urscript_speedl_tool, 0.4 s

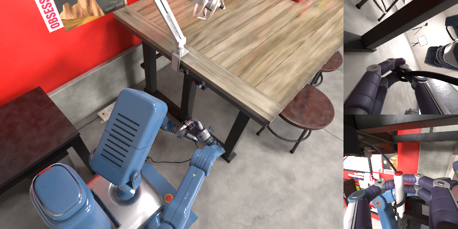R 147 1088 748, -64 -30 70, -16 95 26, 11, tips 0 -17 130, 12 11 130, -12 11 130. L 212 1254 705, 91 15 -38, -7 -86 -51, 0, tips 0 -13 137, 12 1 140, -12 12 140. Camera 1491, 3 81 58, 100 -3 0

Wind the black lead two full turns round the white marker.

speedl(in_tool([0.004, 0.005, 0.004, 0.01, 0.03, -0.05]), a=5) # right
rq_move(255) # right
set_thumb([0.000, 0.000, 0.000]) # right
set_index([0.000, 0.000, 0.000]) # right
set_middle([0.000, 0.000, 0.000]) # right
speedl(in_tool([-0.016, 0.010, 0.016, -0.02, 0.02, -0.02]), a=5) # left
rq_move(255) # left
set_thumb([0.000, 0.000, 0.000]) # left
set_index([0.000, 0.000, 0.000]) # left
set_middle([0.000, 0.000, 0.000]) # left
